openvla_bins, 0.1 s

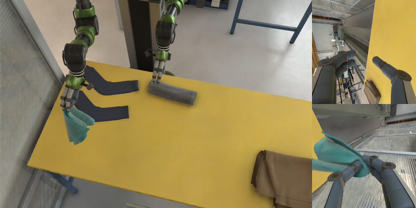R -370 16 1250, -30 95 3, -20 -3 -98, 0, tips 0 -8 145, 12 3 147, -12 5 147. L 7 -115 1421, -19 98 1, 14 1 99, 36, tips 0 27 146, 12 -26 147, -12 -26 147. Base. Camera 2328, -3 -47 -88

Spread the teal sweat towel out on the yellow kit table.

126 128 128 128 128 128 0 128 128 128 128 128 128 128 128 128 127 128 128 128 128 128 73 128 128 128 128 128 128 128 128 128 126 134 128
